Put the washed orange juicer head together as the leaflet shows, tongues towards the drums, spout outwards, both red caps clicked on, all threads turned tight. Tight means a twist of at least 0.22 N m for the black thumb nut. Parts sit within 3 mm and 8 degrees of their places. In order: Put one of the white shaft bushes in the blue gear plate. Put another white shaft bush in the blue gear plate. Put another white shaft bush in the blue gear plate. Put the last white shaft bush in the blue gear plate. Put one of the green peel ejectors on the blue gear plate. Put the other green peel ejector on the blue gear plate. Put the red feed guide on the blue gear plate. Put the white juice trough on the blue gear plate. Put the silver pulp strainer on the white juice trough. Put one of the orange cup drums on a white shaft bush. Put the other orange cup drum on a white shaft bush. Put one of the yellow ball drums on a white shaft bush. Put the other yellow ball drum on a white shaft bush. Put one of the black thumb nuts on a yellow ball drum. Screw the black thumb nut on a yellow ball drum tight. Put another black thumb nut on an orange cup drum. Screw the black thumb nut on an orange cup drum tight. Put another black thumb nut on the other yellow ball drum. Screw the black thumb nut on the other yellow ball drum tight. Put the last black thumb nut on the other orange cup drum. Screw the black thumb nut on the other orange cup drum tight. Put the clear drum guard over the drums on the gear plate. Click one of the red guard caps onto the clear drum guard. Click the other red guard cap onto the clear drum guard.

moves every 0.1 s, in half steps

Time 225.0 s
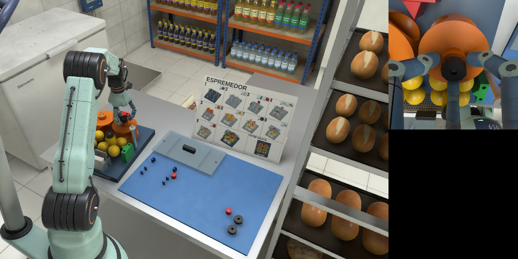C541 R421721519500600500573500432039t500472647i524514647m476514646e423615443

R500500500500390500500
R500500500500392500500
R500500500500392500500
R502500500500390500500
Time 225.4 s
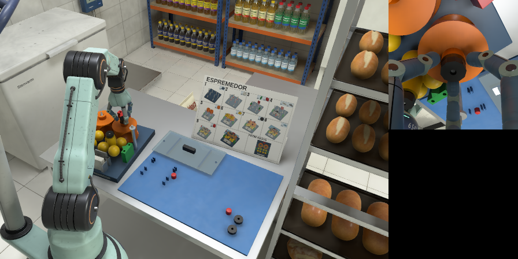C541 R421721519500600500600500508039t500472647i524514647m476514646e423615443

R502500500500390500500
R500500500500392500500
R500500500500394500500
R500500500500392500500
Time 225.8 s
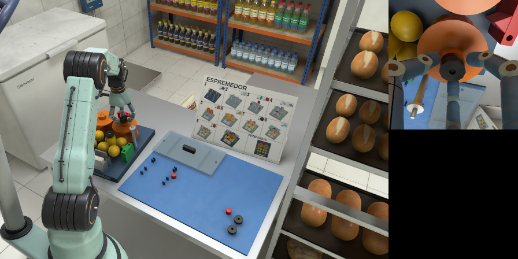C541 R421721519500600500562500579039t500472647i524514647m476514646e423615443

R500500500500390500500
R500500500500392500500
R500500500500392500500
R500500500500392498500
